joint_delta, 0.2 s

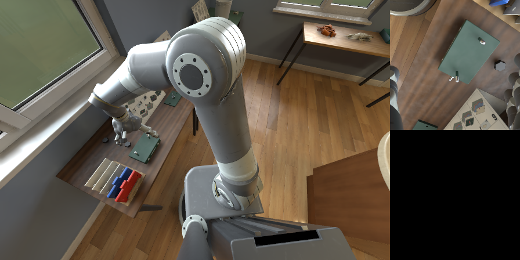R joints -34 22 25 107 -28 62 -42, 352 416 1002, 0 0 -100, 0 100 0, 152, tips 0 -92 176, 30 90 178, 0 90 178, -30 90 178. Torso joints 751. Base. Camera 7 150 1605, 51 -5 -86, -9 -100 0

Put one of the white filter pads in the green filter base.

R501501500499500500499500 B440500500
